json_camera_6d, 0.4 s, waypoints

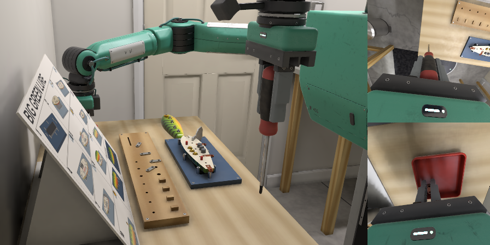R -278 36 1007, -3 94 34, -33 -33 88, 9. L 128 -19 526, -3 94 34, -26 -33 90, 29. Base. Camera 387, 3 -94 -34
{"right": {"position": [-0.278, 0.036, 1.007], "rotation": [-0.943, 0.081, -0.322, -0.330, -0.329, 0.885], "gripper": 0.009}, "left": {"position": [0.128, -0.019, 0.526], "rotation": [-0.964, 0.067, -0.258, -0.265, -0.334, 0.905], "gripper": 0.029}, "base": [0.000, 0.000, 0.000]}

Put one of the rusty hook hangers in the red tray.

{"right": {"position": [-0.277, 0.035, 1.008], "rotation": [-0.946, 0.079, -0.314, -0.322, -0.329, 0.888], "gripper": 0.015}, "left": {"position": [0.128, -0.020, 0.526], "rotation": [-0.964, 0.067, -0.257, -0.265, -0.334, 0.905], "gripper": 0.019}, "base": [0.000, 0.000, 0.000]}
